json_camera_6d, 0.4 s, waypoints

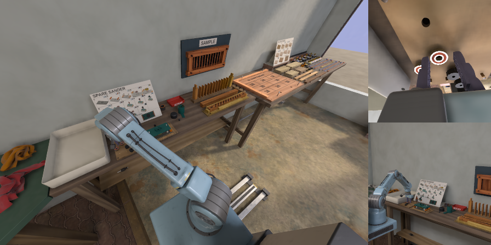R -434 137 814, -1 72 70, 84 -37 39, 39. Base. Camera 686, 0 -72 -70
{"arm": {"position": [-0.434, 0.137, 0.814], "rotation": [-0.540, -0.589, 0.601, 0.841, -0.372, 0.392], "gripper": 0.039}, "base": [0.000, 0.000, 0.000]}

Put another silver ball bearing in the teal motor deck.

{"arm": {"position": [-0.432, 0.140, 0.817], "rotation": [-0.540, -0.589, 0.601, 0.841, -0.373, 0.392], "gripper": 0.000}, "base": [0.000, 0.000, 0.000]}
